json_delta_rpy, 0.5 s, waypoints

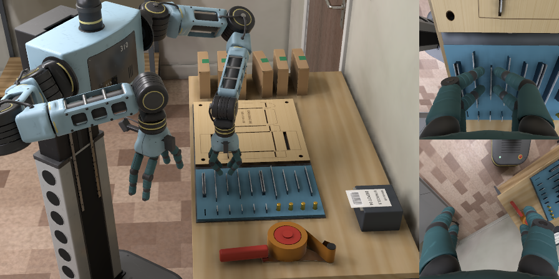R 438 -255 1168, 0 0 -100, 0 100 0, 112, tips 19 -66 131, 19 66 131, -19 66 131, -19 -66 131. L 346 196 859, 0 1 -100, 83 56 0, 14, tips 19 15 131, 19 -15 131, -19 -15 131, -19 15 131. Base. Camera 1151 -1137 2056, -44 69 -57, 85 53 -2

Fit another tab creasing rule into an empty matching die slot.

{"right": {"position": {"x": -0.6, "y": -1.0, "z": 0.0}, "rotation": {"roll": 0.1, "pitch": 0.0, "yaw": 0.0}}, "left": {"position": {"x": 67.0, "y": -153.3, "z": -3.3}, "rotation": {"roll": -0.2, "pitch": -0.2, "yaw": 0.0}, "grip": 0.13, "thumb": {"thumb_x": 0.0, "thumb_y": -0.2, "thumb_z": 0.0}, "index": {"index_x": 0.0, "index_y": 0.1, "index_z": 0.0}, "middle": {"middle_x": 0.0, "middle_y": 0.7, "middle_z": 0.1}, "ring": {"ring_x": 0.0, "ring_y": -0.4, "ring_z": -0.1}}, "base": {"forward": 0.0, "left": -0.1, "turn_left": 0.0}}
